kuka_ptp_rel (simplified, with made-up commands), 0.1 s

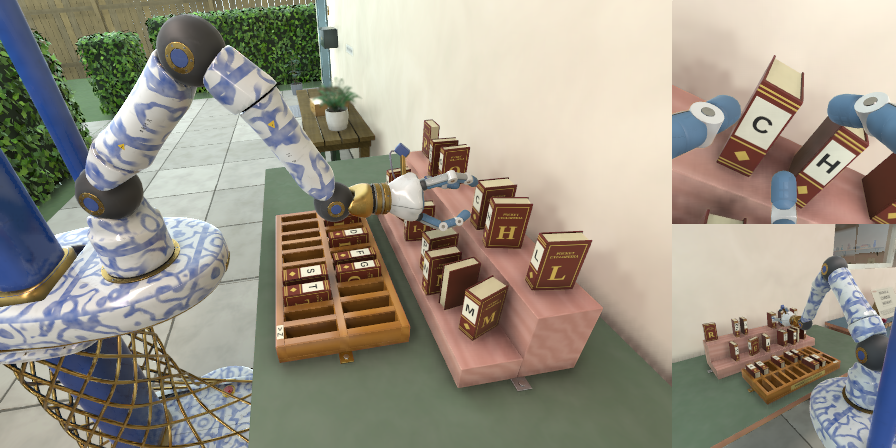R joints 16 40 4 111 -16 -57 95, 734 -98 1091, 100 0 -7, 0 -100 0, 61, tips 0 -38 146, 33 19 147, -34 19 147. Torso joints 580. Base. Camera 430 -666 1430, 8 83 -55, 99 -14 -7

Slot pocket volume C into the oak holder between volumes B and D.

PTP_REL {A1 -0.14, A2 1.40, A3 0.10, A4 -1.98, A5 0.08, A6 0.58, A7 -0.04}
